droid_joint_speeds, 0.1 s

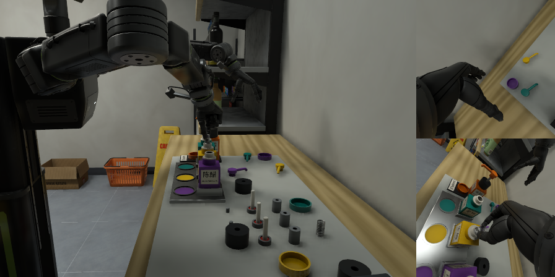R joints 111 52 -117 123 81 -40 18, 458 -107 1019, 4 -4 -100, 55 83 -1, 5, tips 13 27 104, 13 51 105, 5 38 55, -8 35 48, -18 34 44. L joints 110 31 -112 76 95 -48 23, 662 130 1092, 1 0 -100, -92 40 -1, 81, tips 13 10 103, 18 -89 104, 3 -90 105, -11 -90 102, -24 -88 86. Torso joints 749. Base. Camera 275 -942 1217, 21 95 -24, 98 -22 0

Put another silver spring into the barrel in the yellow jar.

[0.05, -0.03, -0.17, -0.02, 0.02, 0.14, -0.03, 1.00, 0.000, 0.000, 0.000, 0.000, 0.000, 0.000, 0.000, 0.000, 0.000, 0.000, 0.000, 0.000, 0.000, 0.000, 0.000, 0.00, 0.01, 0.00, 0.01, -0.01, 0.00, 0.01, 0.00, 0.000, 0.000, 0.000, 0.000, 0.000, 0.000, 0.000, 0.000, 0.000, 0.000, 0.000, 0.000, 0.000, 0.000, 0.000, 0.002, 0.000, 0.000, 0.00]
